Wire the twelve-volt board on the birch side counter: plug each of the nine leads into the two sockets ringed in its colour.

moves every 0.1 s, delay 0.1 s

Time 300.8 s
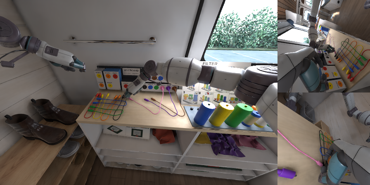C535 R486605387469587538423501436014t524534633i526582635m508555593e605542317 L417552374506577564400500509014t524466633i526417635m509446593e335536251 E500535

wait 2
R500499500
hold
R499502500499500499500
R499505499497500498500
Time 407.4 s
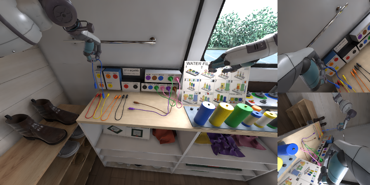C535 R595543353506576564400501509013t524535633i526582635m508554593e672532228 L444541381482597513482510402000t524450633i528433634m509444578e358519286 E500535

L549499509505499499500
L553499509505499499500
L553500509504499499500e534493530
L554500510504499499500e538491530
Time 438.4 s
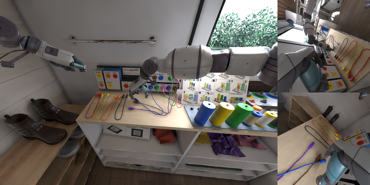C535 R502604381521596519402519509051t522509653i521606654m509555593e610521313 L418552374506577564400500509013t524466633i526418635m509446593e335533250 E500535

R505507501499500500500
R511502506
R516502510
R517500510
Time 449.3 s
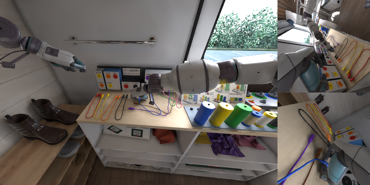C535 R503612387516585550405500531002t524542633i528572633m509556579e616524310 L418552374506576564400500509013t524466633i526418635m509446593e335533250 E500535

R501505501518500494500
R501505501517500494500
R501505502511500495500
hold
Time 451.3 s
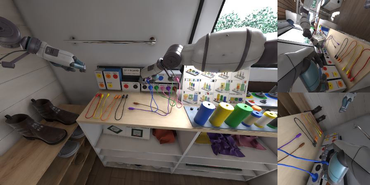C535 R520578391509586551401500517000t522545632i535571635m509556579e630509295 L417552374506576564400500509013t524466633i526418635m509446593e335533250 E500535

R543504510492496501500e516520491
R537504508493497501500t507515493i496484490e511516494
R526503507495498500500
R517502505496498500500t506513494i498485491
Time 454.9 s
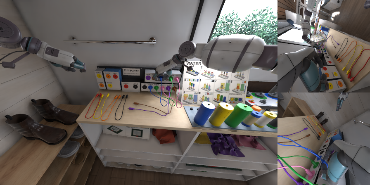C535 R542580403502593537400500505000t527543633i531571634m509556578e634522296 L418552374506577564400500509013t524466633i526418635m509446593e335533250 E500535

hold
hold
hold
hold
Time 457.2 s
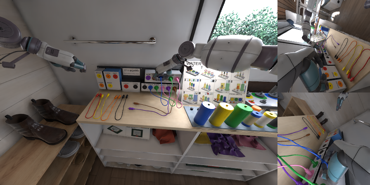C535 R542580404502593537400500505000t527544633i529571634m509556579e633522296 L418552374506576564400500509013t524466633i526418635m509446593e335533250 E500535

R501500501t500499500i499500500
Ri498501500
Rt500500499i499501499
Rt500500499
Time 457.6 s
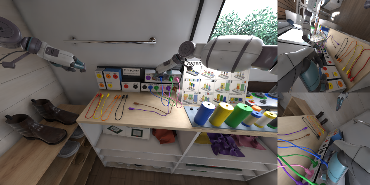C535 R542580404502593537400500505003t527541633i528573635m509556579e633522296 L418552374506577564400500509013t524466633i526418635m509446593e335533250 E500535

Rt500496500i499505500m500500501
Rt498491500i498510500m500501505
Rm500498510
R500500501t498496500i499504500m500496511
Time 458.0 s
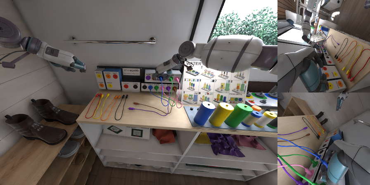C535 R542580404502593537400500505015t526534633i526582634m508555584e633522296 L418552374506577564400500509013t524466633i526418635m509446593e335533250 E500535

Ri500500501m500499511
Rm500501509
R500496500t499501500m500503508
R500489499
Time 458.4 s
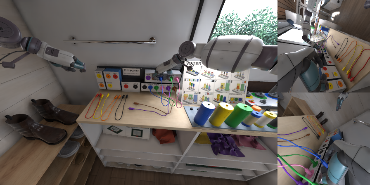C535 R542580404502593537400500505014t524534633i526582635m508554595e633522296 L418552374506577564400500509013t524466633i526418635m509446593e335533250 E500535

R500482497m500501504
R500477495m500501501e501487496
R500477494m500501498
R500482495m500501495
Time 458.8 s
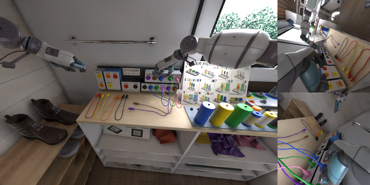C535 R542572402502593537400500505014t524534633i526582635m508555599e634520295 L418552374506577564400500509013t524466633i526418635m509446593e335533250 E500535

R500490497m500500496
Rm500499497
Rm500499498
Rm500499498
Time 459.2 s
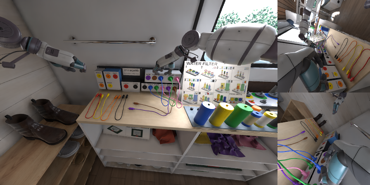C535 R542569401502593537400500505014t524534633i526582635m508555594e634517294 L418552374506577564400500509013t524466633i526418635m509446593e335533250 E500535

hold
hold
R504498494502500500500 L508505500499497500500
R509494487503500500500 L516510500499493500500
R518489476505500500500e525496473 L525514499498489500500
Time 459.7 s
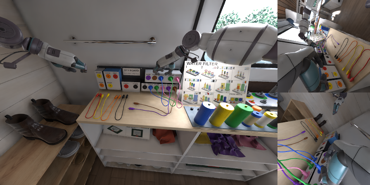C535 R543568399502592538400500505014t524534633i526582635m508555593e635517293 L419554374504577563400500506013t524466633i526418635m509446593e336533250 E500535

R524485467507501500500e531494464 L530516499498486500500e504495508
R528482460509501499500e537496454 L535521499498484500500e506493514
R529481458509501499500e537501451 L539523499498482500500e508493519
R530482458509501500500e535505449 L541525499498481499500e510495526
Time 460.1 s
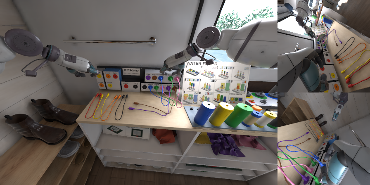C535 R552562386504588548400501507014t524534633i526582635m508555593e647515279 L431561374491579561401500486013t524466633i526418635m509446593e337531254 E500535

R530482459508501500500e533512449 L542525500498481499500e514496530
R529483460508501500500e530520451 L541525500498481499500e517498536
R526484463508500499500e525520455 L542524500498481499500e522499541
R521488471506500499500 L541526500498481499500e525500542
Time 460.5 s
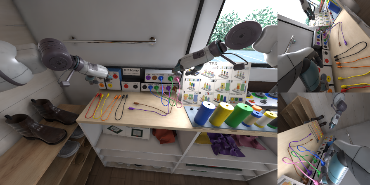C535 R564554370505581559400500508014t524534633i526582635m508555593e661520258 L447571373476581553409500460013t524466633i526418635m509446593e343529266 E500535

R515491479504500500500 L541527500498481499500
R510494487502501500500 L540526502498481498500
R507496491502501500500 L541526502498481498500
R504498495 L540525501499481498500e542505546
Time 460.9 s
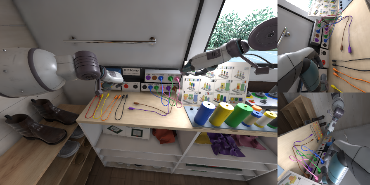C535 R570550361506577564400500509014t524534633i526582635m508555593e667525245 L465583373464584541425500434013t524466633i526418635m509446593e359531289 E500535

R502499498 L540525500499481499500
L540525500499481498500
L540527501498481498500
L540526501499481498500e555512539
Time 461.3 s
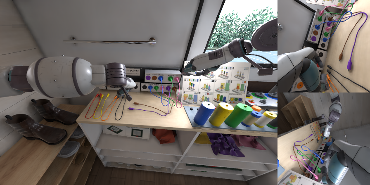C535 R571550361506576564400500509014t524534633i526582635m508555593e667525244 L479592372458585530442501418013t524466633i526418635m509446593e373534303 E500535

L539525501499481498500e556512535
L536523500499483499500e551513529
L530519501499486499500e544513522
L522514500500489499500e533511515
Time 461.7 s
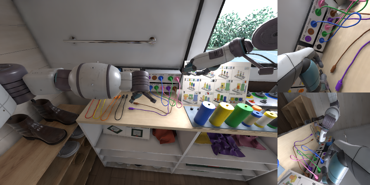C535 R571550361506576564400500509014t524534633i526582635m508555593e667525244 L493602372453587517465500406013t524466633i526418635m509446593e394539316 E500535

L515510500500492499500e521508509
L512508500500494499500e518506507
L511507500500495499500
L508505500
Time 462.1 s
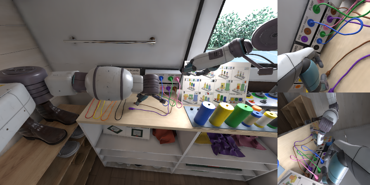C535 R571550361506576564400500509014t524534633i526582635m508555593e667525244 L501607372453588511477500403013t524466633i526418635m509446593e407544322 E500535

L503502500500499500500
hold
hold
L498500501500498500500
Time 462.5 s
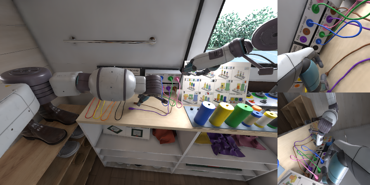C535 R571550361506576564400500509014t524534633i526582635m508555593e667525244 L501607372453588511478500402013t524466633i526418635m509446593e408544322 E500535

L497501503500495500500
L496502504500491500500
L495504505500488501500
L496509504500490500500
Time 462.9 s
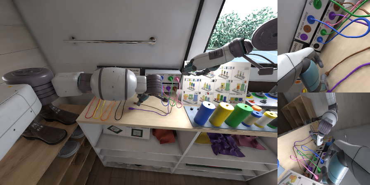C535 R571550361506576564400500509014t524534633i526582635m508555593e667525244 L500608372452588506487500401013t524466633i526418635m509446593e409545322 E500535

L496514503500493498500
L496514501499497494500e490509496
L495511501499499489500e480510492
L494508501500500485500e471512488
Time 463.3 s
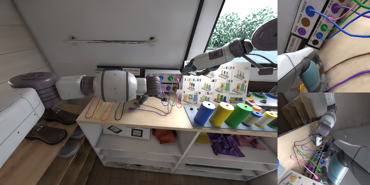C535 R571550361506576564400500509014t524534633i526582635m508555593e667525244 L498613373459591501495499400013t524466633i526418635m509446593e407550321 E500535

L493509500500500483500e467516485
L494508500499500485500
L495507500499500488500
L496508500499500492500
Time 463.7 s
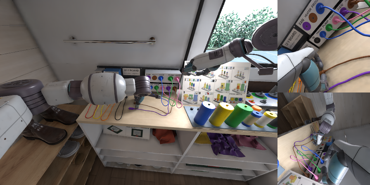C535 R571550361506576564400500509014t524534633i526582635m508555593e667525244 L497615374478598501495500400013t524466633i526419634m509446593e396555316 E500535

L497508500499500495500
Li499498503
L498507499t500499501i499499502
Lt500496501i500503502
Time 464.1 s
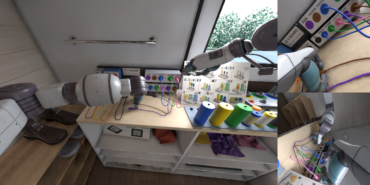C535 R571550361506576564400500509014t524534633i526582635m508555593e667525244 L497616374483599501496500400013t524465632i526419633m509446593e393556315 E500535

hold
hold
Lt500498501i500503502
Li500503502
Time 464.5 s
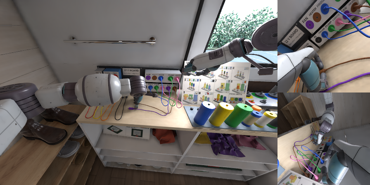C535 R571550361506576564400500509014t524534633i526582635m508555593e667525244 L497616374483599501496500400008t524462633i526422634m509446593e393556315 E500535

hold
L499508499t500497500i500503501
Lt500497500i500503501
Lt500497500i500503501
Lt500497500i500503501
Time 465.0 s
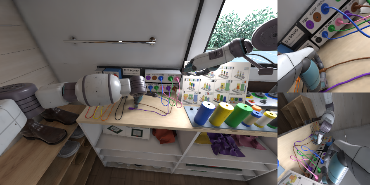C535 R571550361506576564400500509014t524534633i526582635m508555593e667525244 L497616374483599501496500400003t524459633i527425634m509446593e393556315 E500535

Lt501500500i500499501m500500499
Lt501499499i500501500m500500497
Lt501497498i501503499m500501496
Lm500500496
Li500503500m500500496
Lm500500496
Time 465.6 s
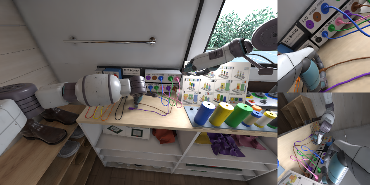C535 R571550361506576564400500509014t524534633i526582635m508555593e667525244 L497616374483599501496500400001t524458632i527426633m509446589e393556315 E500535

Lm500500496
Lm500500496
L500507499499501502500m500500496
L500506499500501508500m500500496
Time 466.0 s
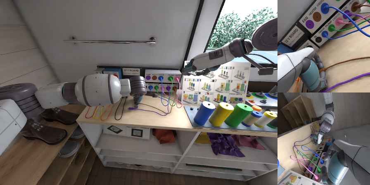C535 R571550361506576564400500509014t524534633i526582635m508555593e667525244 L497616374483599501496500400001t524457632i527426633m509446584e393556315 E500535

L501506498500500515500
L501506499500500519500t500497500m500499498e531487516
L501506499499500520500e533486516
L501506499499500520500m500498498e535488515
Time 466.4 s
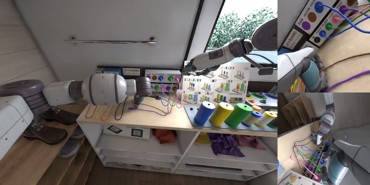C535 R571550361506576564400500509014t524534633i526582635m508555593e667525244 L496615374468595502495501400001t525457631i527426633m509446580e400553319 E500535

L500507499500500520500e534491513
L500507499500500520500e532493511
L499507499500500520500e535490511
L499507499500500520500e535483510
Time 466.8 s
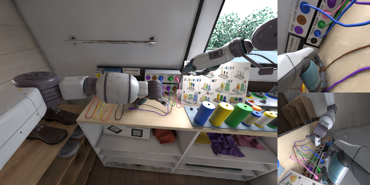C535 R571550361506576564400500509014t524534633i526582635m508555593e667525244 L496615374445584503495501400001t524457632i527426632m509444578e413548324 E500535

L499507499500500519500e536478509
L498507499499500513500e526484506
L497507500499500506500
hold
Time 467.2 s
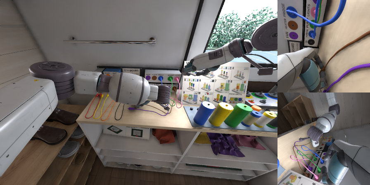C535 R571550361506576564400500509014t524534633i526582635m508555593e667525244 L496614374428569504495501400002t524457632i527426633m509444578e425541327 E500535

hold
hold
hold
L498501499t501493497i501507499m500501502e503490500
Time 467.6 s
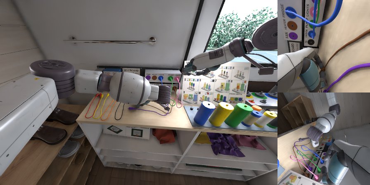C535 R571550361506576564400500509014t524534633i526582635m508555593e667525244 L496614374428569504495501400002t524457632i527426632m509444578e426540327 E500535

L499494499t502487494i502513496e506475500
L501485499500503500500t503484493i503515494m500500501e505465499
L503478498502507499500e499462497
L501474497503512497500t503483492i503515492m500500499e486467494
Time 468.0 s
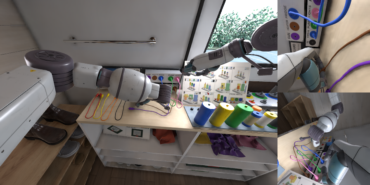C535 R571550361506576564400500509014t524534633i526582635m508555593e667525244 L496610373427569506492501400000t524457632i528427634m509444580e428532327 E500535

L499473496504515495500t502487494i501513493m500500498e474474491
L498474497504517494500t502491496i500509495e464477488
L499474498504518493500t502489495i500511494
L501478500503519493500t503487494i502513493e460492487
